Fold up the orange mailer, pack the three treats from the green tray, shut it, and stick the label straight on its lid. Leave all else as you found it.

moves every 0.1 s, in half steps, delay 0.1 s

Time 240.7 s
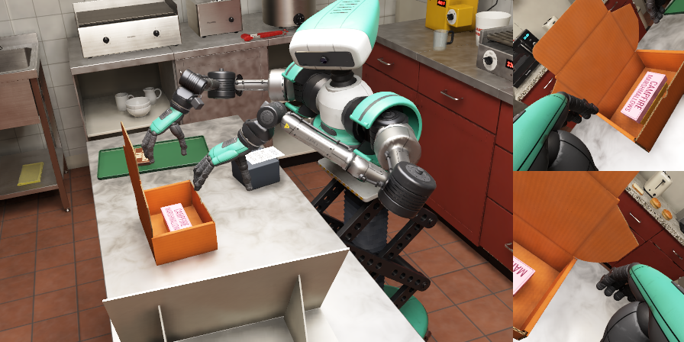C528 R425673612500600499407499464079t515500625i521594625m504593625r488594622l473596606e462654697 L473661538490599503599510489096t515512623i521396625m504394626r487393622l472397603e572653506

R459504601502506499500t500498500m500501500e530498574
R453508597502508499500l500499501e532496569
R449510597500510500500l500499500
R446512596500510500500l500500501
R444510597500508500500l500501500
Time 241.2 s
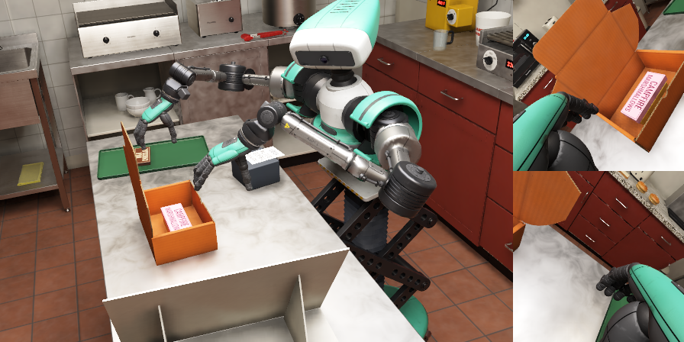C528 R413675638500600500405500470079t515500625i521594625m504594625r488594622l473593607e470655717 L473661538490599503599510489096t515512623i521396625m504394626r487393622l472397603e572652506

R445510594500508500500l500500501
R448512595500508500500l500501500
R446512596500510500500
R446512596501510502500
R446510596501508502500
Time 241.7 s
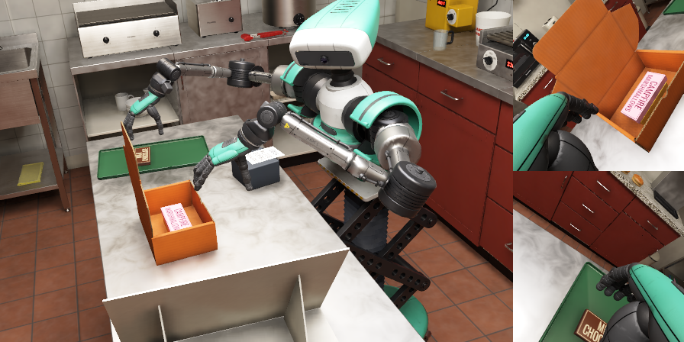C528 R399678663500600500403500478079t515499625i521594625m504594625r488594622l472595607e477655728 L473661538490599503599510489096t515512623i521396625m504394626r487393622l472397603e572652506

R448512595500508500500
R455510581500508500500e506492508
R475504544
hold
R502498499
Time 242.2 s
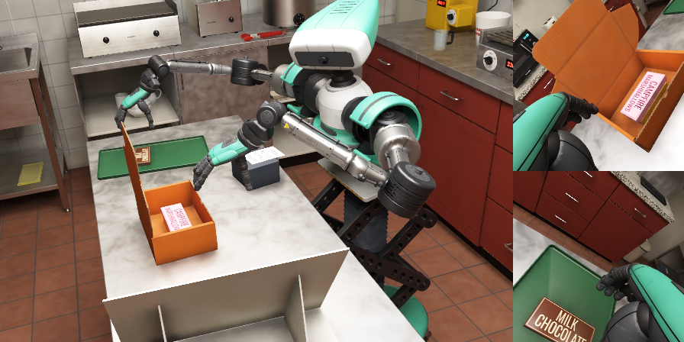C528 R388681682500600499401500483079t515499625i521594625m504594625r488594622l472595607e480655731 L473661538490599502599510489096t515512623i521396625m504394626r487393622l472397603e572653506

hold
hold
hold
hold
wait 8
R500538500t500502500i500497500m500497500r500497500l500498501
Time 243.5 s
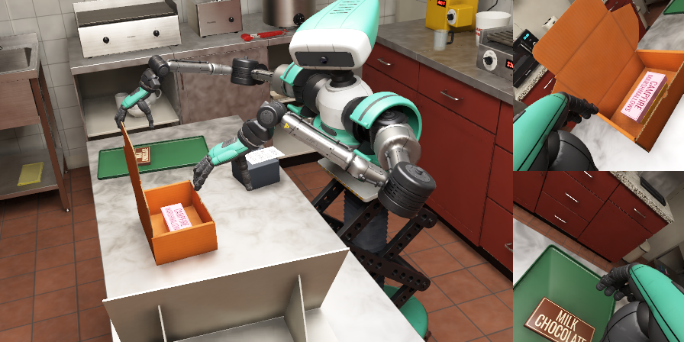C528 R388681682500600500401500483079t515499625i521594625m504594625r488594622l472595607e481655731 L473661538490599502599510489096t515512623i521396625m504394626r487393622l472397603e572653506

R501576502i500498500m500499500
R502590504t500507500i500496500m500498500
R500578504t500502500i500499500m500499500
R501568502t500503500i500497500m500498500
R503556501t500499500i500501500m500499500
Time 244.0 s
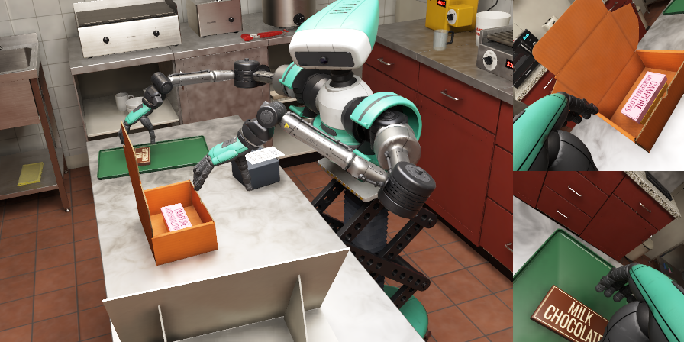C528 R388697682500600500402500483072t515504625i521590625m504592625r488592622l472593608e483658733 L473661538490599502599510489096t515512623i521396625m504394626r487393622l472397603e572653506

R502532499
R500510500i500501500
hold
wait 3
R500500500
R500504500
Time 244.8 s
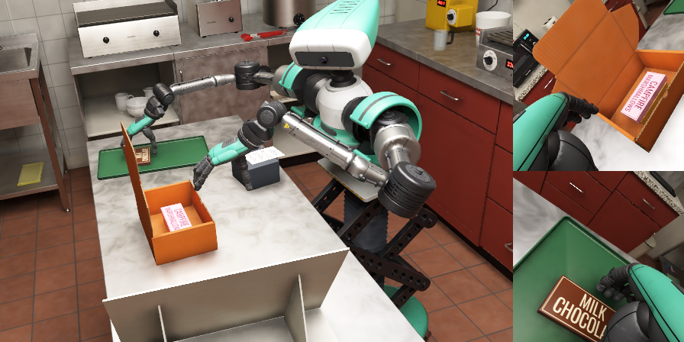C528 R388705682500600500401500483072t515504625i521591625m504591625r488592622l472593608e483659733 L473661538490599502599510489096t515512623i521396625m504394626r487393622l472397603e572653506

R500510500
R500512500
R500510500
R500498500
hold
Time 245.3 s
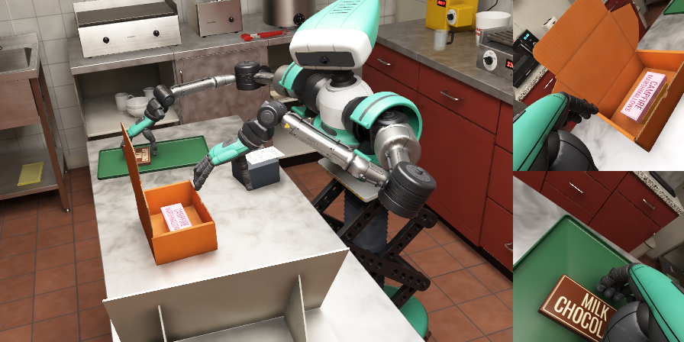C528 R388706682499600500401499483072t515504625i521591625m504591625r488592622l472593608e483659734 L473661538490599503599510489096t515512623i521396625m504394626r487393622l472397603e572653506

R500498500
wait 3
R500500500
hold
hold
R502498499
Rt500504500i500494500m500494500r500495500l500495501
R500496500t500510500i500488500m500489500r500489500l500489501
Rt500510500i500488500m500488500r500488500l500488501
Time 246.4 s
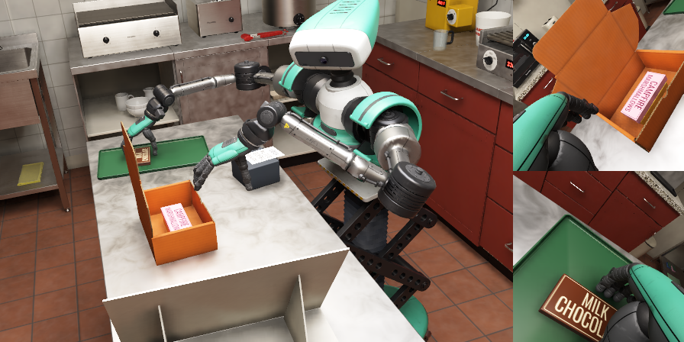C528 R389706682500600500401500483071t515504625i521589625m504590625r488591622l472592608e483659733 L473661538490599502599510489096t515512623i521396625m504394626r487393622l472397603e572653506

Rt500510500i500488500m500488500r500488500l500488500
Rt500509500m500489500r500488500l500494500
Rt500502500i500499500m500501500r500496500
Rt500508499i500499499r500499500
Rt500513498i500498499m500502499
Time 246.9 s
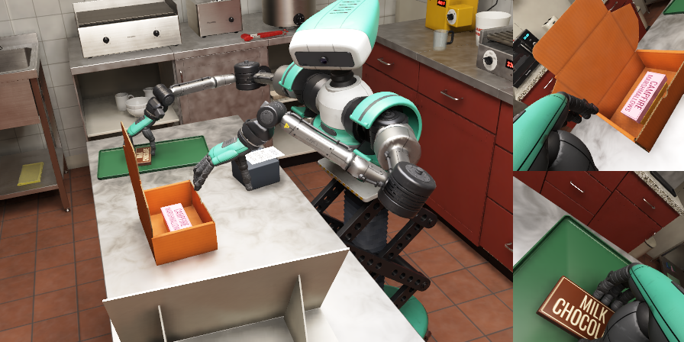C528 R388705682500600500401500483052t516510625i521577626m504577626r488576622l472577609e483659733 L473661538490599502599510489096t515512623i521396625m504394626r487393622l472397603e572653506

Rm500499499
Rt499513498i500492499m500495499r500498499l500498500
Rt499512499
Rl500498500
Rt499512499r500499500
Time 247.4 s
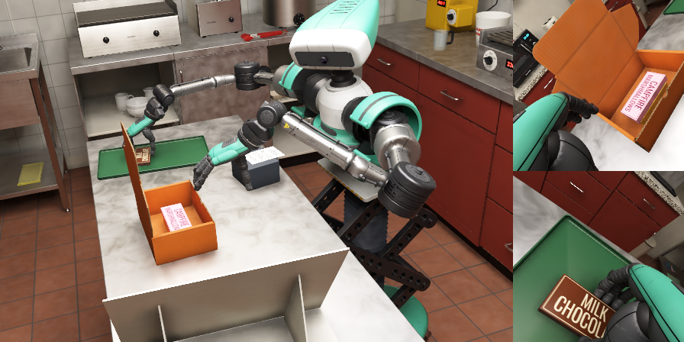C528 R388706682500600500401500483051t516513624i521578625m504578625r487578622l472575609e483659733 L473661538490599502599510489096t515512623i521396625m504394626r487393622l472397603e572653506

Ri500493500m500497500
hold
hold
R500462500
R502426499500498500500
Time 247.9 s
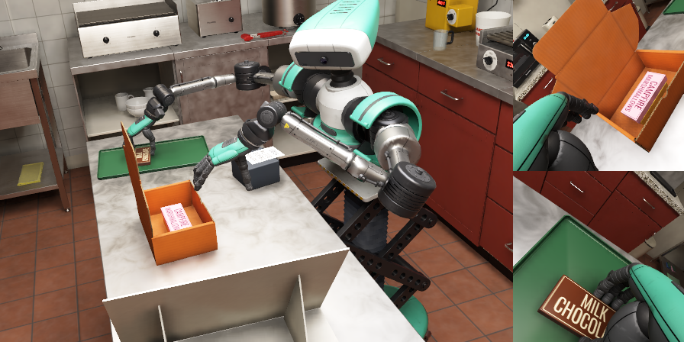C528 R389705682500600500401500483051t515513624i521578626m504579626r487578622l472574609e483659733 L473661538490599502599510489096t515512623i521396625m504394626r487393622l472397603e572653506

R508414488500496500500
R518426470
R529444446500496500500
R540460428500496500500
R548470416502496499500
